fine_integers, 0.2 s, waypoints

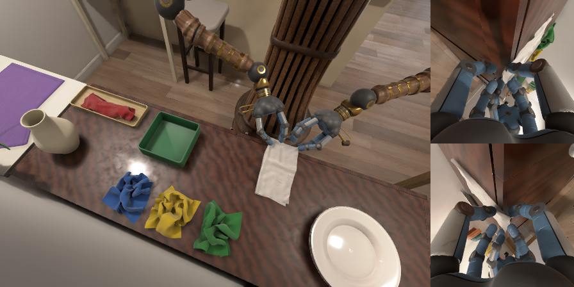R 561 -11 12, 65 55 -52, -74 60 -31, 41, tips 0 -31 178, 30 0 178, 0 30 178, -30 0 178. L 538 83 7, 64 -57 -51, 76 57 31, 39, tips 0 29 179, 29 0 179, 0 -29 179, -29 0 179. Base. Camera 1036 -112 745, -44 -15 -88, -35 93 2
56088,-1080,1226,-10761,18259,2006,4132,0,-3057,17849,3033,-3,17834,-17,3035,17834,-3008,5,17845,53752,8307,699,11011,18037,-2155,3902,0,2947,17890,2923,11,17885,6,-2915,17856,-2901,-20,17860,0,0,0

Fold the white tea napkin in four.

56036,-1486,1158,-10756,18255,2005,2421,0,-2257,17549,1933,-3,17334,-17,1935,17334,-1808,5,17345,53757,8279,701,11012,18036,-2158,3922,0,2957,17889,2938,11,17882,6,-2930,17853,-2916,-20,17857,-6,4,5
